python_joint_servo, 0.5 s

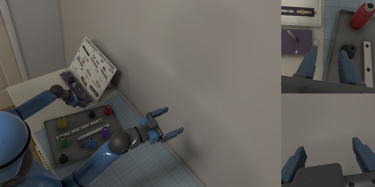R joints 10 8 132 0 -45 0, 613 -309 519, 98 -17 9, -17 -99 0, 94. L joints 10 -7 102 11 -56 159, 531 255 90, 64 -6 -76, -14 -99 -4, 42. Torso joints 771. Base. Camera 111 -554 1198, 52 45 -73, 77 -62 17
right.servo_j([0.174, 0.139, 2.305, 0.003, -0.786, 0.000])
right.gripper.move(0.094)
left.servo_j([0.167, -0.124, 1.780, 0.197, -0.979, 2.769])
left.gripper.move(0.042)
torso.move(0.771)
base.move(0.000, 0.000, 0.000)

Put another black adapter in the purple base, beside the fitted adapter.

right.servo_j([0.174, 0.138, 2.307, 0.004, -0.787, -0.001])
left.servo_j([0.041, -0.088, 1.734, 0.176, -1.056, 2.834])
